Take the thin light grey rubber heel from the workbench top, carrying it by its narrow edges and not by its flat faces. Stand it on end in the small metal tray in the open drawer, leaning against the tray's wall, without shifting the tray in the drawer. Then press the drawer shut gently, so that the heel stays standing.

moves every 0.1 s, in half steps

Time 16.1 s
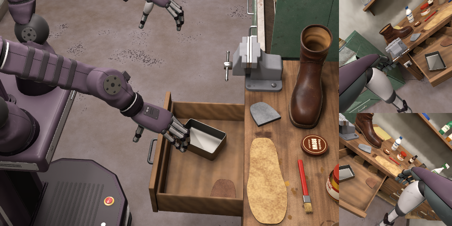C547 R473739445500600500599500488114t515476637i521609641m504609641r487610636l472611618e362645439 L471738576500600500401500512114t515524637i521391641m504391640r487390636l472389618e362643593

R498498500 L498498500
Rm500498500
Ri498500500m500476498r500488501l500497502
Ri496500500m501443479r501451491l498472508
Ri495500500m502434452r502429464l501433494
Ri496500500m502457447r504442438l505425459
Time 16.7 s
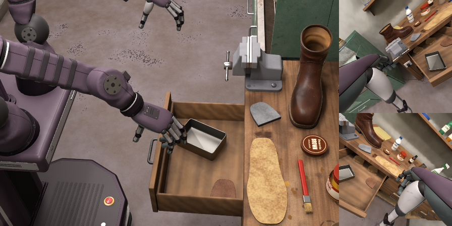C547 R473739445500600500599500488086t515475637i516609641m505542605r489545612l472557621e362645439 L471738576500600500401500512114t515524637i521391641m504391640r487390636l472389618e362643593

Rm502484464r502473452l506456439
hold
Rm500499495r501499492l501503482
Rt500501500i500499500r500501494l501501495
R506500508496498498500t500504502i500495500
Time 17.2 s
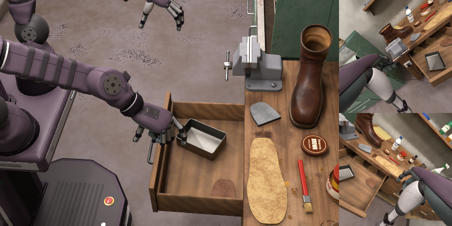C547 R473739445500600500599500488082t515475637i515609641m506535580r491532571l477531563e362645439 L471738576500600500401500512114t515524637i521391641m504391640r487390636l472389618e362643593

R520504520492494498500t500506502i500495500
R544510540482488494500i500499500
R567516561474484492500t500509503i500494501m500500499r500500498l500501499
R587522579466478490500t500501500i500498500m501500500r500500499l500501500
R597524589462474488500t500505502i500492501m500500499r500500499l500500499
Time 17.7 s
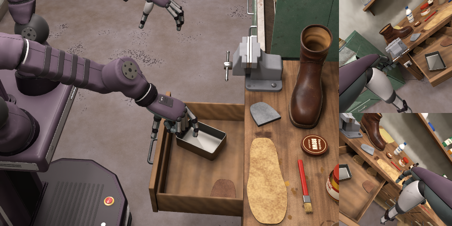C547 R484742454504599485600495498069t515484640i515602641m507535579r491532569l477532562e371646441 L471738576500600500401500512114t515524637i521391641m504391640r487390636l472389618e362643593

R601526593460472488500t500496499i500501500m500500501r500500501l500500501
R601526593458472486500
R601526591458472486500i500504499
R601526591458472486500
R601526589458472486500
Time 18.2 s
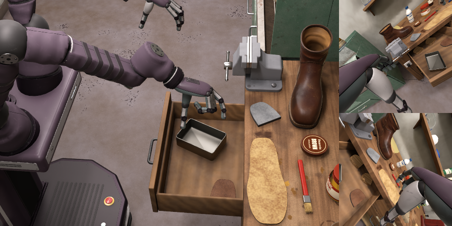C547 R505747471517590460598490519073t515482640i515603641m507535580r491532570l477532563e393653451 L471738576500600500401500512114t515524637i521391641m504391640r487390636l472389618e362643593

R599528589458472486500
R599528587458472486500
R599528587456472486500
R599528587456472486500
R599530585456472486500
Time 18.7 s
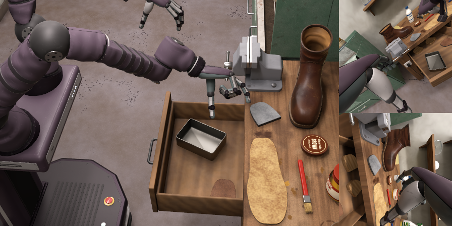C547 R527752487534573440591490540073t515481640i515603641m507535580r491532570l477532563e412665465 L471738576500600500401500512114t515524637i521391641m504391640r487390636l472389618e362643593

R599532585458472486500
R601534585458472486500
R599544583460472488500
R595562579462474488500
R579584565468478490500
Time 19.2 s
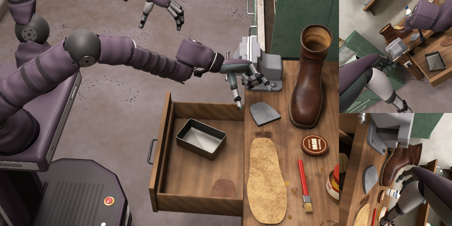C547 R547760503550552431582497557073t515481640i515603641m507535580r491532570l477532563e425685482 L471738576500600500401500512114t515524637i521391641m504391640r487390636l472389618e362643593

R559606547476484492500
R536606528484488494500
R518594512 L496498498
R506564500
hold
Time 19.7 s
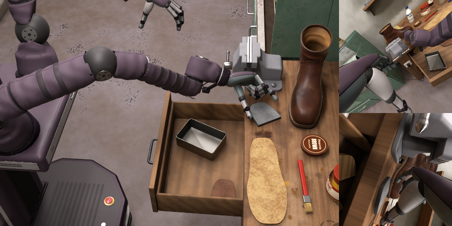C547 R554777508556544430578500562073t515481640i515603641m507535580r491532570l477532563e432705489 L471739576500600500401500512114t515524637i521391641m504391640r487390636l472389618e362643593

hold
R498502498
hold
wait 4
R496496498
hold
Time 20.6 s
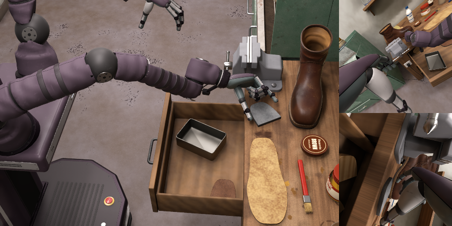C547 R554778508556544430578500563073t515481640i515603641m507535580r491532570l477532563e432706489 L471739576500600500401500512114t515524637i521391641m504391640r487390636l472389618e362643593

hold
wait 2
R498500496
R498504496
R498510496500502500500
R500512496
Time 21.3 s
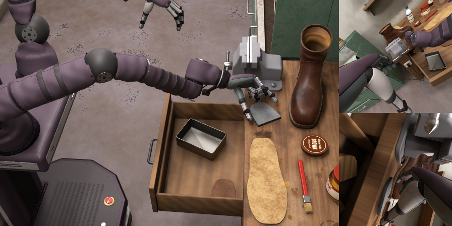C547 R554779508556544430578500563073t515481640i515603641m507535580r491532570l477532563e433706489 L471739576500600500401500512114t515524637i521391641m504391640r487390636l472389618e362643593

R500514496
R498514498
R498512498
R498512498
R498512498
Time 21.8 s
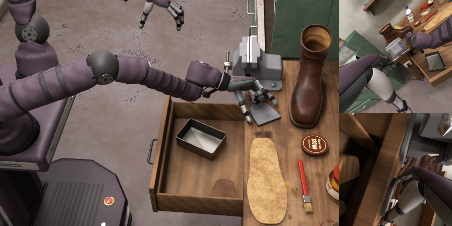C547 R554782508556544429578500562073t515481640i515603641m507535580r491532570l477532563e433709489 L471739576500600500401500512114t515524637i521391641m504391640r487390636l472389618e362643593

R498514498
R498514498
R498514498
R496516498
R498496498i501500500
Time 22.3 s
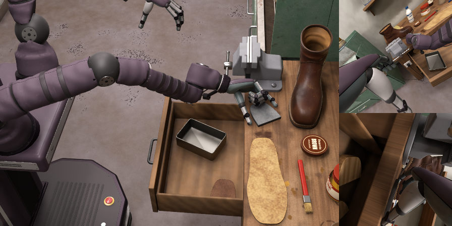C547 R554784508556543429578500562073t513481639i513603640m507535580r491532570l477532563e433711490 L471738576500600500401500512114t515524637i521391641m504391640r487390636l472389618e362643593

hold
Rt504500500
Ri502500500
hold
hold
